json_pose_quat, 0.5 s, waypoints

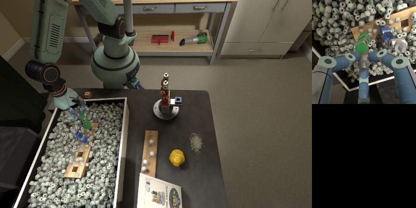R 100 -469 210, 0 -1 -100, -36 -93 1, 18, tips 0 -16 146, 15 9 146, -16 9 146. Base. Camera 640 -603 802, -34 49 -81, 86 51 -5
{"arm": {"position": [0.100, -0.469, 0.210], "rotation": [0.004, 0.983, -0.184, 0.001], "gripper": 0.018, "thumb": [0.000, -0.016, 0.146], "index": [0.015, 0.009, 0.146], "middle": [-0.016, 0.009, 0.146]}, "base": [0.000, 0.000, 0.000]}

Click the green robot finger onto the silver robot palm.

{"arm": {"position": [0.100, -0.469, 0.236], "rotation": [0.002, 0.984, -0.180, 0.002], "gripper": 0.003, "thumb": [0.000, -0.005, 0.141], "index": [0.003, 0.000, 0.139], "middle": [-0.003, 0.002, 0.139]}, "base": [0.000, -0.001, 0.000]}
